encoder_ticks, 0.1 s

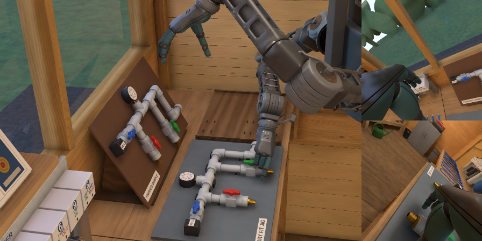R joints 35 52 -80 135 29 -53 11, 299 -47 37, 14 -4 -99, 31 95 0, 54, tips 15 -1 125, 16 94 125, 6 44 74, -10 40 66. L joints 111 34 -70 88 -104 101 -129, 565 143 553, 0 0 -100, -100 0 0, 96, tips 15 12 123, 21 -106 124, 4 -106 125, -13 -107 122. Torso joints 629. Base. Camera 686 1536 1107, -6 -88 -47, -99 10 -5
2450,2637,1139,3579,2372,1442,2169,54,15,-1,125,16,94,125,6,44,74,-10,40,66,3313,2437,1257,3054,869,3195,576,96,15,12,123,21,-106,124,4,-106,125,-13,-107,122,629,0,0,2048

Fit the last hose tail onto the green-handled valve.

2466,2643,1149,3602,2396,1421,2169,54,15,-1,124,16,94,125,6,44,74,-10,40,66,3312,2437,1257,3054,869,3195,576,96,15,12,123,21,-106,124,4,-106,125,-13,-107,122,630,0,0,2048
